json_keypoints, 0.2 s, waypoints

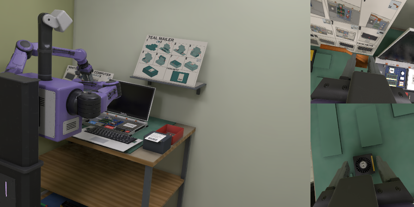R 455 244 881, 0 50 -87, 100 1 0, 73. L 669 221 1051, 50 0 -87, 1 -100 0, 34. Base. Camera -1002 -1056 1486, 88 40 -26, 44 -89 10
{"right": {"points": [455.8, 184.0, 984.8, 408.9, 243.6, 880.9, 501.5, 244.5, 880.9]}, "left": {"points": [609.3, 220.8, 1154.7, 669.4, 193.9, 1050.9, 669.1, 247.6, 1050.6]}, "base": [0.0, 0.0, 0.000]}

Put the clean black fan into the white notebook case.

{"right": {"points": [456.4, 185.0, 976.6, 409.6, 244.6, 872.7, 502.3, 245.4, 872.7]}, "left": {"points": [609.1, 221.0, 1154.8, 669.2, 210.4, 1051.0, 669.1, 231.5, 1050.9]}, "base": [0.0, 0.0, 0.001]}
